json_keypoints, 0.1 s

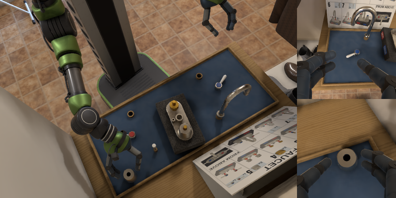R 619 -373 62, 60 -28 -75, -42 -91 0, 54, tips 0 -36 145, 12 35 147, -12 34 147. L 491 203 210, 73 -21 -65, -28 -96 0, 39, tips 0 28 145, 12 -27 147, -12 -27 147. Base. Camera 833 -324 914, -40 19 -90, 63 76 -12
{"right": {"points": [546.8, -339.4, 151.8, 634.6, -339.5, 62.2, 603.7, -406.3, 62.1], "thumb": [0.0, -36.2, 145.1], "index": [11.5, 34.6, 146.7], "middle": [-11.5, 34.5, 146.6]}, "left": {"points": [403.1, 228.2, 287.9, 483.1, 175.0, 210.3, 499.2, 231.3, 210.3], "thumb": [0.0, 28.4, 145.2], "index": [11.5, -27.1, 146.7], "middle": [-11.5, -27.4, 146.7]}, "base": [0.0, 0.0, 0.000]}

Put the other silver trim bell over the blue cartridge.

{"right": {"points": [552.9, -342.4, 132.0, 640.9, -342.2, 42.3, 609.7, -409.7, 42.4], "thumb": [0.0, -36.4, 145.1], "index": [11.5, 35.4, 146.8], "middle": [-11.5, 34.8, 146.7]}, "left": {"points": [403.2, 228.3, 287.9, 483.2, 175.1, 210.3, 499.3, 231.2, 210.4], "thumb": [0.0, 28.0, 145.2], "index": [11.5, -27.5, 146.9], "middle": [-11.5, -27.2, 146.7]}}
